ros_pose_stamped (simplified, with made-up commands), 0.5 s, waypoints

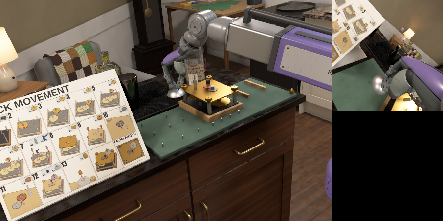R 584 438 179, 2 1 -100, 76 65 2, 8, tips 15 35 122, 24 58 122, 6 58 123, -8 29 64, -17 31 57. Base. Camera -411 626 599, 88 -13 -45, -21 -97 -12
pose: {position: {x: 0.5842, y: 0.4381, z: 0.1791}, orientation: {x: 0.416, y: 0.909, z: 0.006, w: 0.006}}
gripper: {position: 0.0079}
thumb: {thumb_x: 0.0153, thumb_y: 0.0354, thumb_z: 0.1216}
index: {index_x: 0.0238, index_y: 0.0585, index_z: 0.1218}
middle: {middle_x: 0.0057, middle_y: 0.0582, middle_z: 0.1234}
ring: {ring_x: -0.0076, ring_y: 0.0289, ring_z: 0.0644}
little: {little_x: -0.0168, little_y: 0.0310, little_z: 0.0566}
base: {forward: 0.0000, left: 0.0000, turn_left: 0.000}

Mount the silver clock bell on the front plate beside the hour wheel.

pose: {position: {x: 0.6656, y: 0.3784, z: 0.1902}, orientation: {x: 0.480, y: 0.877, z: 0.012, w: 0.021}}
gripper: {position: 0.0000}
thumb: {thumb_x: 0.0143, thumb_y: 0.0444, thumb_z: 0.1186}
index: {index_x: 0.0229, index_y: 0.0558, index_z: 0.1211}
middle: {middle_x: 0.0055, middle_y: 0.0519, middle_z: 0.1208}
ring: {ring_x: -0.0077, ring_y: 0.0292, ring_z: 0.0632}
little: {little_x: -0.0163, little_y: 0.0311, little_z: 0.0573}
